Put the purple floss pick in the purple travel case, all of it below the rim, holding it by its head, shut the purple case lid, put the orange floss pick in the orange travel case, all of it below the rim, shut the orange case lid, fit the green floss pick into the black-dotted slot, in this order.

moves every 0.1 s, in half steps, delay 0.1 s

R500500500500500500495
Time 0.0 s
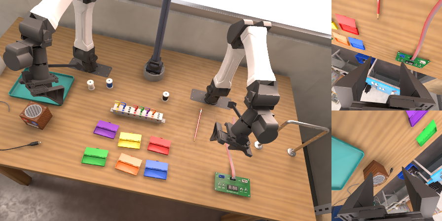C557 R423683368494589454564468430075 L575682331468588465593524473075

R511500501498490501500
R527500501495474504489
R555500504492450506500
R586500506491426508490
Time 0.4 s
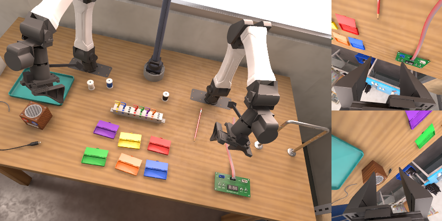C557 R427683368498588452573469440060 L575682331468588465593524473075

R613498507488412510500
R629496507486408512491
R637492505485410510500
R641490500484412508491
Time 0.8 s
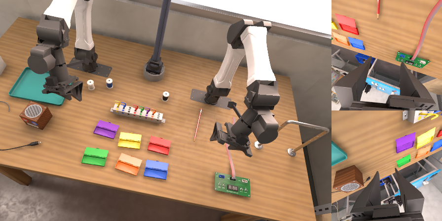C557 R447683368519585450595471487041 L575682331468588465593524473075

R645488499481412508500
R648486499480412507490
R646486501478414505500
R643488503475414505496
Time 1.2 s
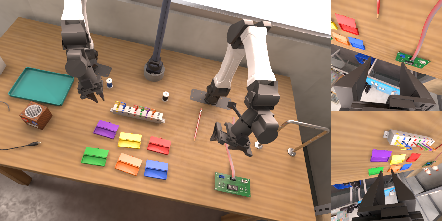C557 R471681369539581457590477538022 L575682331468588465593524473075

R639492504474412503500
R636496504473408502500
R632498502472406500500
R623502501470404499500
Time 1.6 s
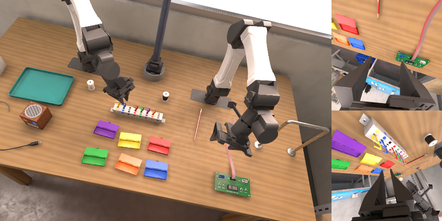C557 R493681370556577470558488581018 L575682331468588465593524473075

R607508500473414496500
R584512501478432495500
R555510501485456494500
R531504500
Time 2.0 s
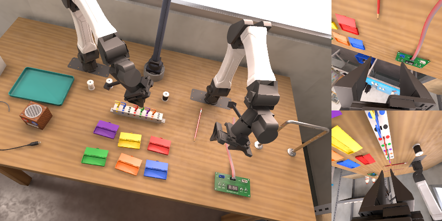C557 R507684370566574487520499598018 L575682331468588465593524473075

hold
hold
R513498497
R511510501500500500500
R509524505503504500500
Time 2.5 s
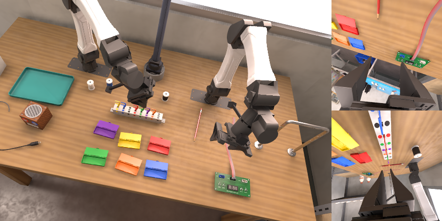C557 R509684370567573488517500599018 L575682331468588465593524473075

R509538508503508500500
R509548511506510501500
R506546511506508501500
R506538508
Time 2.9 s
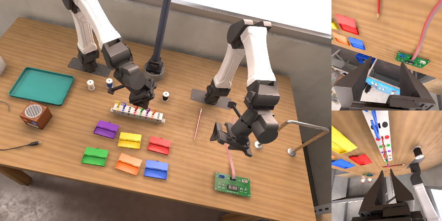C557 R510689371567573486521499598018 L575682331468588465593524473075

hold
R503518503
hold
hold
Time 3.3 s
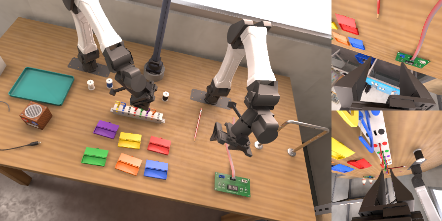C557 R511691371567572486522498597018 L575682331468588465593524473075

R498512504501500502482
hold
hold
hold
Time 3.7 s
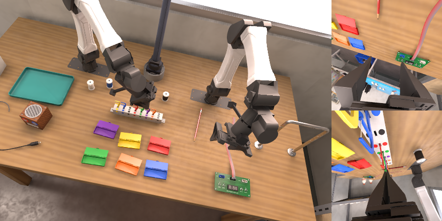C557 R511692371567572486522498597001 L575682331468588465593524473075

R500508503
R503488500500500500500
R505464496497500500500
R506444498496500498500
R506432498
R504434499495500497500
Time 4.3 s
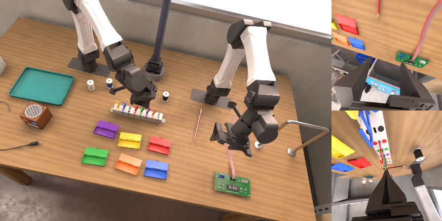C557 R511688371567573486522498597001 L575682331468588465593524473075

R504444499
R503460500
hold
hold
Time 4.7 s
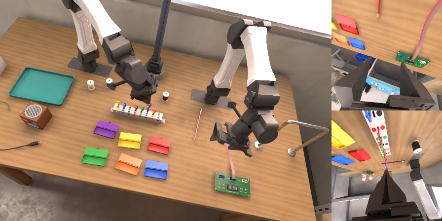C557 R511681371568572485522499598001 L575682331468588465593524473075

hold
R497492484510516497500
R488498471526534494500
R476502452544558490500
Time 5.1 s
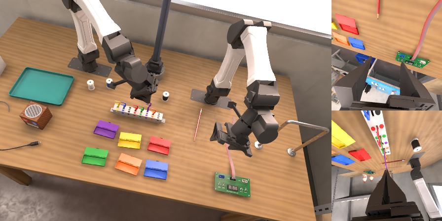C557 R511680370568572484530494595001 L575682331468588465593524473075

R460508442557576487500
R444514442565588485500
R432518450567592481500
R426518458566592476500
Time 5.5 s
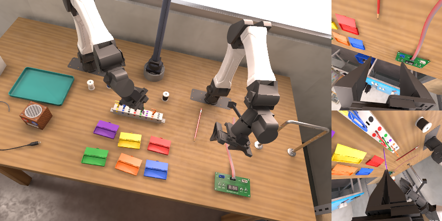C557 R502682360564573477567461563001 L575682331468588465593524473075

R419520466564592473500
R411522475562592472500
R407518482560592469500
R408516483557592465500
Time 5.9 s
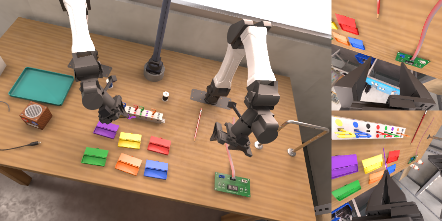C557 R487686355561573469577436501001 L575682331468588465593524473075

R408518483555592462500
R413524484553592461500
R419530487553592461500
R426534489554594458500
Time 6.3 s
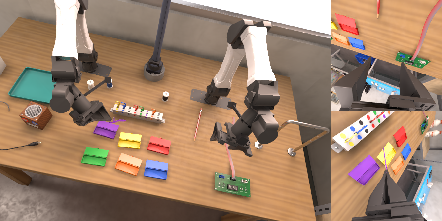C557 R472691352556572460546432443001 L575682331468588465593524473075

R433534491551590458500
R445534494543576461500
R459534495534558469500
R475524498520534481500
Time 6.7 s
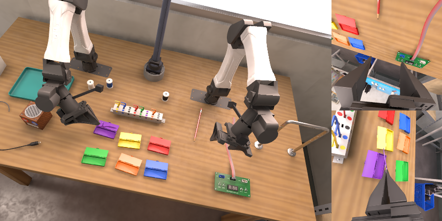C557 R461697350551572453495448415001 L575682331468588465593524473075

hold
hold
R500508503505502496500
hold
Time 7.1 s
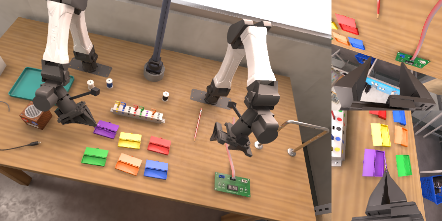C557 R460698350551572453491450414001 L575682331468588465593524473075

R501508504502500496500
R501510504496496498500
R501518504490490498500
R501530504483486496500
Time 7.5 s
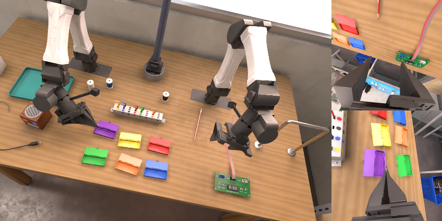C557 R460699350552571452493448415001 L575682331468588465593524473075

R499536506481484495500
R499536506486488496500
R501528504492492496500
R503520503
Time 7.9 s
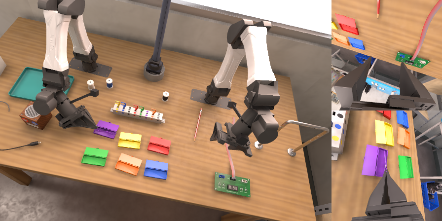C557 R460704350556566450498441420001 L575682331468588465593524473075

hold
hold
hold
R501506504500500497515
hold
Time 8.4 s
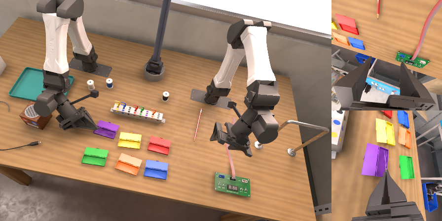C557 R460705350557565450498440420001 L575682331468588465593524473075

hold
R501504504502498499500
hold
R501498507
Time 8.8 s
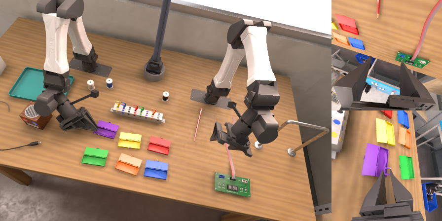C557 R460705350557565450499440420016 L575682331468588465593524473075

R501492510
R499488514
R497482515499500498500
R495472509503504500500
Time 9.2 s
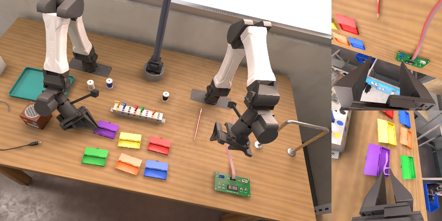C557 R460705351557566451499441419016 L575682331468588465593524473075

R496468501513510500495
R508478491538518499500
R522492476561526498500
R536500465578534503500
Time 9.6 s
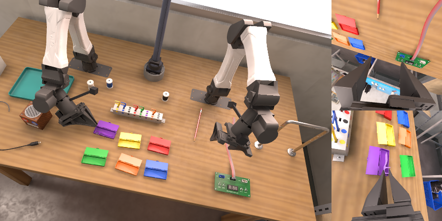C557 R461701352554572456492453412011 L575682331468588465593524473075

R540512464583538509500
R531524472571534514500
R519532482553524513500
R509528492530514508500
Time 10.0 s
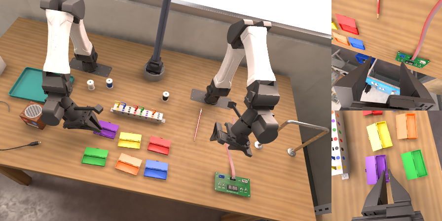C557 R466703346545587481474493404011 L575682331468588465593524473075

hold
hold
hold
R501508494501498502500
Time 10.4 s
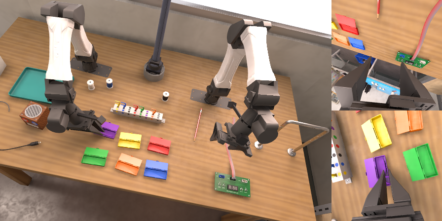C557 R467706346543590487470501405011 L575682331468588465593524473075

R499514496498498501500
R499524498500498500500
R498532501
R499534508
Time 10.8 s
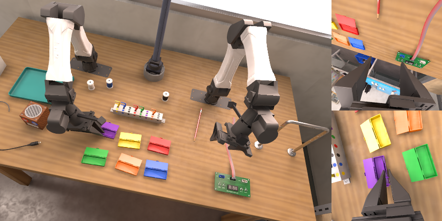C557 R467707344543589486470499404011 L575682331468588465593524473075

R501528510504498499500
R501520507
R499514506
hold
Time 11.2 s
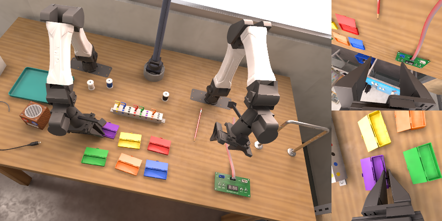C557 R467709345543589487471500404011 L575682331468588465593524473075

hold
R499514506
R501512504503502500503
R502514506504502502500
R501516507504502502507
hold
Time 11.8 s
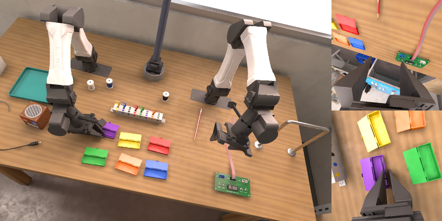C557 R467710345543589487471500404021 L575682331468588465593524473075

R501516507504500502504
hold
R501516507
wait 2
R501514507504500502475
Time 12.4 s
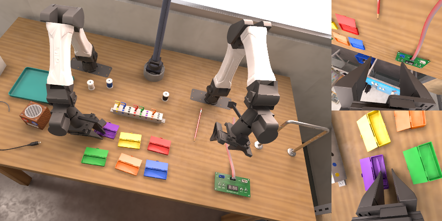C557 R467710345543589487470500404025 L575682331468588465593524473075

hold
hold
hold
R499508506495500504500
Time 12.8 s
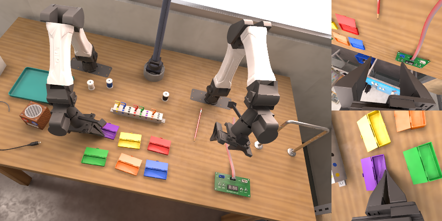C557 R467710345543589487471500404001 L575682331468588465593524473075

R498492501480500507500
R498480501458500512500
R498472501437502518500
R498468501423502520500
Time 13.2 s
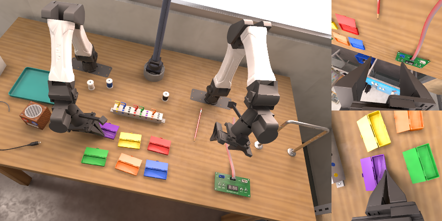C557 R467708345540588474471485405001 L575682331468588465593524473075

R500468503416500521500
R501470504416500521500
R503472510416500521500
R504478515426500517500
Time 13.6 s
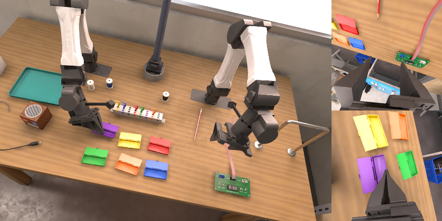C557 R467704345530570435475440424001 L575682331468588465593524473075

R504488515446500514500
R504490507474500506500
R501492494500500497500
R497502490531500490500
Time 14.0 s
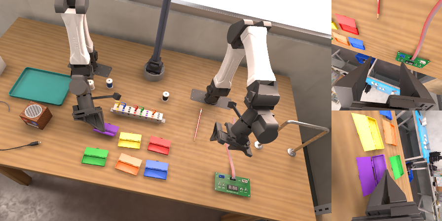C557 R468701347525551418479420444001 L575682331468588465593524473075

R500512487557500484500
R496514485573500481500
R495518488581500479500
R495524491584500479500
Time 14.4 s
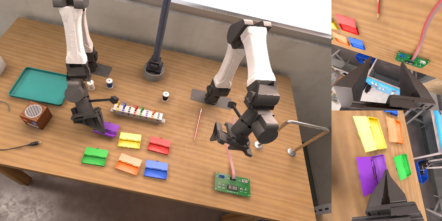C557 R467704345531573439474445421001 L575682331468588465593524473075

R497528497584500479500
R497524500573500481500
R498518501554500484500
R499510498534500490500
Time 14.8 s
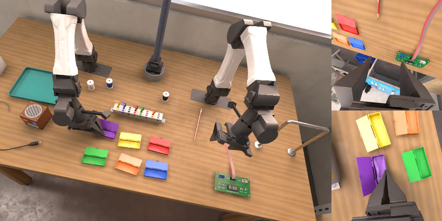C557 R467709345540589477471489405001 L575682331468588465593524473075

R500506497518500493500
R502502496507500496510
R500500497503500497509
hold
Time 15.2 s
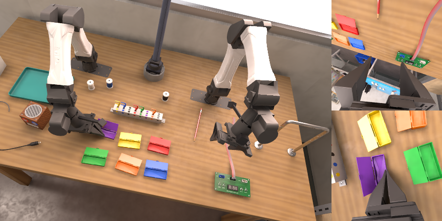C557 R467710345543589487470500404010 L575682331468588465593524473075

R502500496500500497500
R500490497
R497472497496500498500
R498452501494500499515
R498430507494498499500
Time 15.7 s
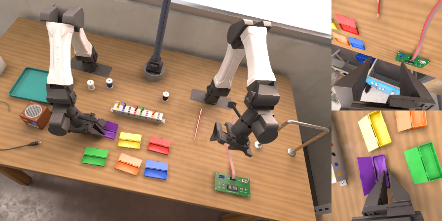C557 R467709345543589487470501405010 L575682331468588465593524473075

R500432516496498498532
R507454530500498500500
R511476538502500499528
R508490540
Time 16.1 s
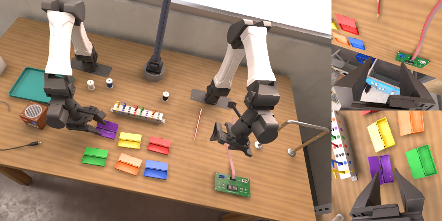C557 R467700349543589487471500404053 L575682331468588465593524473075

R505496537503500500500
hold
hold
hold
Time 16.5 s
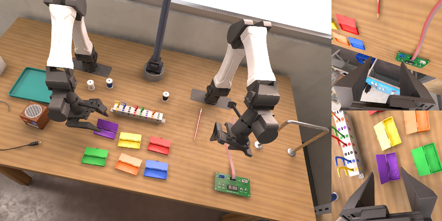C557 R468699353543589488471501404070 L575682331468588465593524473075

R504518507501500502500
R504540507504500502500
R505560503503500503500
R506572498
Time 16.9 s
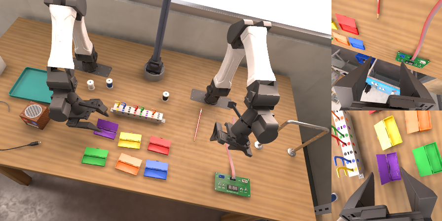C557 R468703354543590488471502404070 L575682331468588465593524473075

R506564501
R504548502501500502500
hold
R500518503
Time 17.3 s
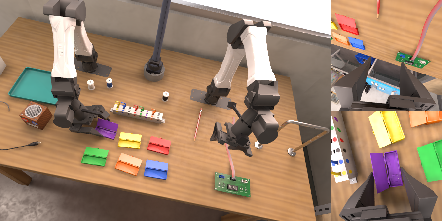C557 R469711353543590488471501404070 L575682331468588465593524473075

R501516504501500502493
hold
R499516506504500502500
hold
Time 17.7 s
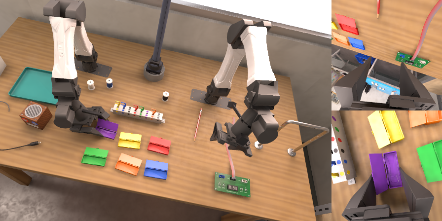C557 R469711353543590487471500404063 L575682331468588465593524473075

R499514506504500502490
R496508495501500502500
R492504484498500501489
R490502482500500503500
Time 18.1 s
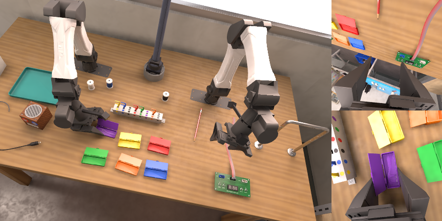C557 R469711352543589487471500404042 L575682331468588465593524473075

R490502485501500502495
R490502485
R491502489
R494498489
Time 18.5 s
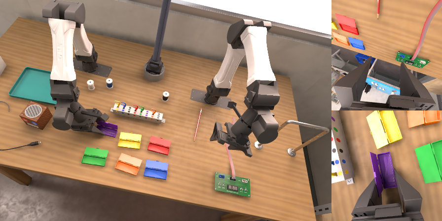C557 R468711351543590488471501404037 L575682331468588465593524473075

R498490491
R503470495498500501500
R509448495496502501500
R507438496
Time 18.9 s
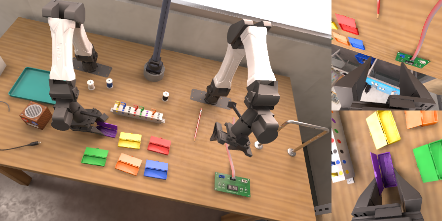C557 R468708351543590488471501404037 L575682331468588465593524473075

R507442496494500502500
R505462496
R502478496
hold
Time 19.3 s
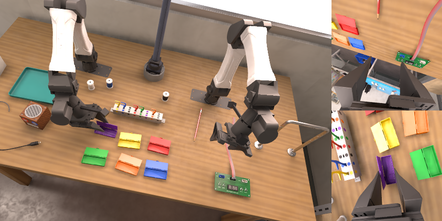C557 R469702351543590487471500404037 L575682331468588465593524473075

hold
R498496494500500500500
R495502491502498499500
R497506490
R497508487502496499500
